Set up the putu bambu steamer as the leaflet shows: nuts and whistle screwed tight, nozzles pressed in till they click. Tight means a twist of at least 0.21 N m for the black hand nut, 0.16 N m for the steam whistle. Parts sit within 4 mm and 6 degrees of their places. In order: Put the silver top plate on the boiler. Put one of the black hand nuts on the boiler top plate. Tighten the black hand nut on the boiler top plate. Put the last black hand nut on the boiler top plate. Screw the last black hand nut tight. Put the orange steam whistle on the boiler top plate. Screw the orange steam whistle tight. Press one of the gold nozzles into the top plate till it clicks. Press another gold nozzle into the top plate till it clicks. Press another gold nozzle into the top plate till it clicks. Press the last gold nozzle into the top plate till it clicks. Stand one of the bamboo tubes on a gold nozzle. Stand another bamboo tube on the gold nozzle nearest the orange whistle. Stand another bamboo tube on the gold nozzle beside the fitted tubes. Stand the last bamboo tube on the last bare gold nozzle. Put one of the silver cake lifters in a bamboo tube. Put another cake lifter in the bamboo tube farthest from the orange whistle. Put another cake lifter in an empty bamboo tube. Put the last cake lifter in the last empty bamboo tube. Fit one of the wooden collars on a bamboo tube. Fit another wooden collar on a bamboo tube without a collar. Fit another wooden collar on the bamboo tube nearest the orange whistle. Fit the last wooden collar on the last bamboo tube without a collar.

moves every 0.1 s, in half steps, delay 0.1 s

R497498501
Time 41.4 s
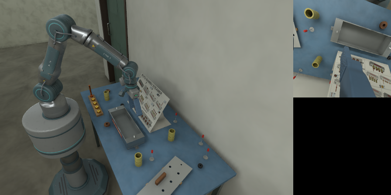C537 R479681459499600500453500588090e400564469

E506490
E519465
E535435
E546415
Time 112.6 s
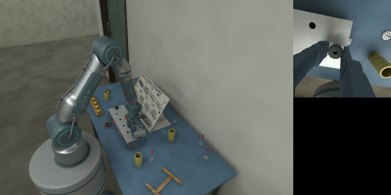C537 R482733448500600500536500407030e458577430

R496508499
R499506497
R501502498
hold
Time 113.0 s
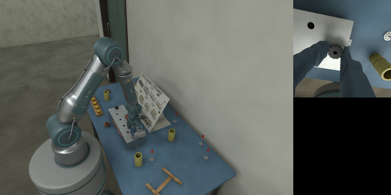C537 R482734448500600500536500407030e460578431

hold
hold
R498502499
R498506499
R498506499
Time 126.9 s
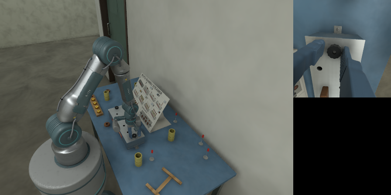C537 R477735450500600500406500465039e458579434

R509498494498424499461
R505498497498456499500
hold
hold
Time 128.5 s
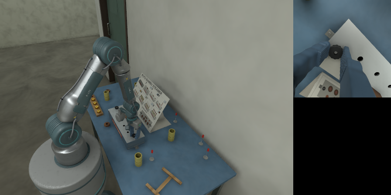C537 R479736454499600499426500567028e458580436

R512498504501610498500
R513498501501610498500
R513498497500612498500
R512498494500612498500
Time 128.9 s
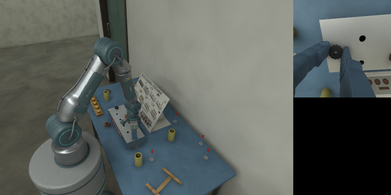C537 R481736455499600500499500600028e459580436

R511498492500610498500
R509498490500610500500
R508498487500612500500
R505498486500612500500
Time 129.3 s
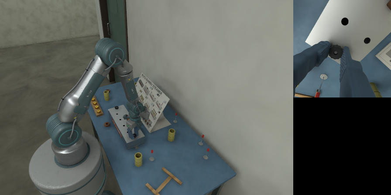C537 R484736454499600500574500568028e460581435

R502498485500610500500
R499498485500610500500
R498498486500608500500
R495498486500596500500
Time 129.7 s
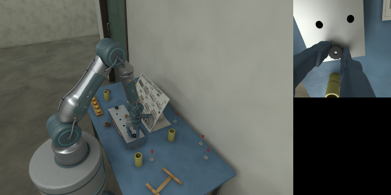C537 R485736451500600500600500491028e461580433

R495498489500576500500
R496498493500544500500
hold
hold
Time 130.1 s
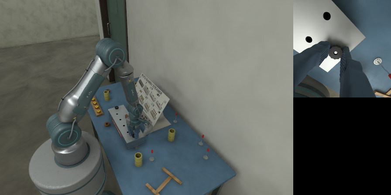C537 R484736450500600500580500440028e461580433

hold
R499498498500500500511
hold
hold
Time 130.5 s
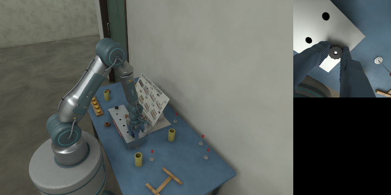C537 R484736450500600500579500439032e461580433

hold
R500496500500484500500
R506496501500454500500
R509498506500426500500
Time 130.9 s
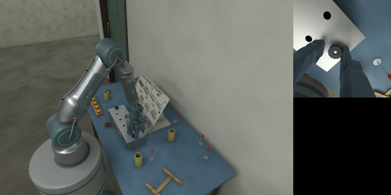C537 R484736450500600500584500446039e461580433

R506500511500404500500
R501498515500392500500
R499496516500388500500
R493496516500388500500
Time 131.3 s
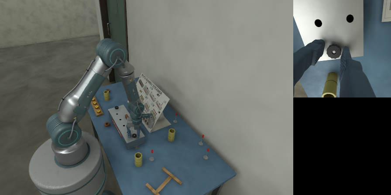C537 R486736452500600500599500516039e461581434

R491498512501388498500
R487498512501388498500
R485498509500390500500
R484498505500390500500
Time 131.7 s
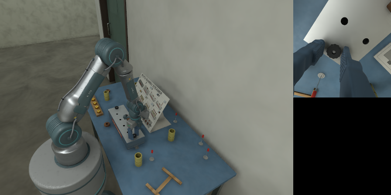C537 R484736455500600500554500584039e460581436

R483498502500388500500
R481498499500388500500
R482498495500388500500
R483498491500388500500
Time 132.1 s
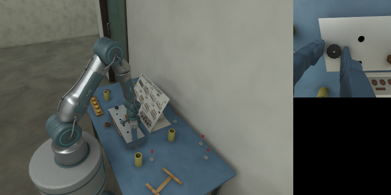C537 R480736456500600500475500597039e458580437

R485498488500388500500
R488498485500390500500
R490498484499390501500
R493498483498388501500
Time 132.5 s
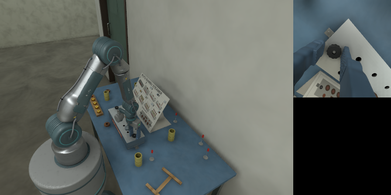C537 R477736454500600500411500546039e457580436

R497498482500388500500
R501496482500388500500
R503496482500388500500
R506498485500398500500
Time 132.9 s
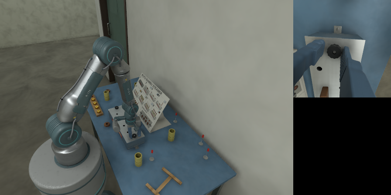C537 R477736450500600500406500465039e458579435

R509498491498412499500
R508498496498440499461
R503498497500472500500
hold
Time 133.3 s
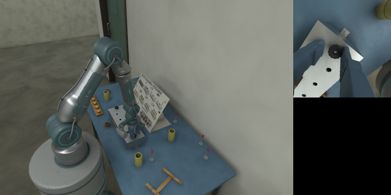C537 R479736449500600500439499421039e459579433

hold
hold
hold
R497498500502518499500
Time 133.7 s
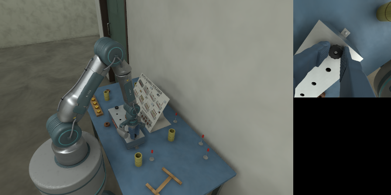C537 R479736449499600500440499420028e459579433

R494498502502546499500
R494498505502572499500
R495498509501594499500
R495498511501606498500
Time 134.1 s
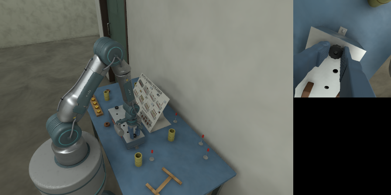C537 R478736450499600500414499450028e459579434

R497498512501610498500
R499498512502610498500
R502498512502608500500
R506498511502608500500
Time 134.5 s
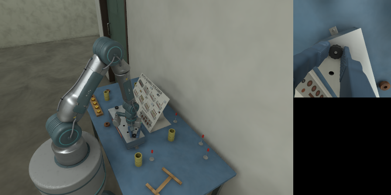C537 R478736453499600499404500529028e458579436

R508498510502610499500
R509498506502610499500
R510498504501610499500
R511498502501608498500
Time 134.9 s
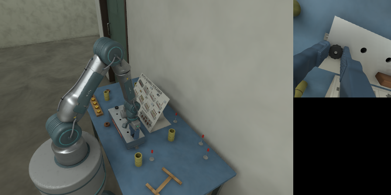C537 R480736455499600500455500589028e458580436

R513498500501608498500
R513498496500610498500
R512498493500610498500
R510498491500608500500
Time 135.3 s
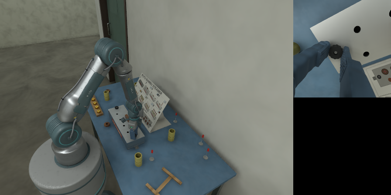C537 R482736455500600500535500594028e459581436

R508498489500608500500
R506498488500610500500
R505498485500610500500
R503498486500602500500
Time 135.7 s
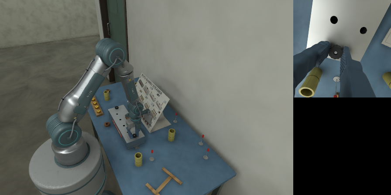C537 R484736453500600501592500540028e461581435

R500498487498588499500
R499498490498564502500
R496498492498534502500
hold
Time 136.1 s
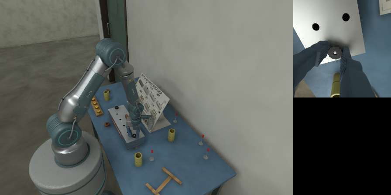C537 R485736451500600500599500487030e461580433

hold
hold
R498498498500502500510
hold
hold
